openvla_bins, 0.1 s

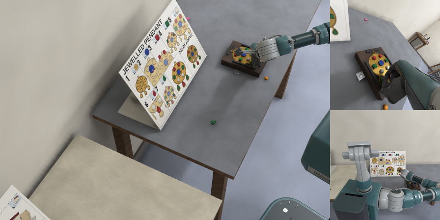R 361 -187 1877, 4 58 81, -1 -82 58, 0, tips 17 40 107, 19 52 108, 6 43 74, -10 40 66, -21 39 59. Base. Camera 1471, -3 -58 -81

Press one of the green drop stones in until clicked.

128 129 130 128 128 128 0 129 131 126 129 125 126 128 128 127 128 128 127 128 128 127 128 128 128
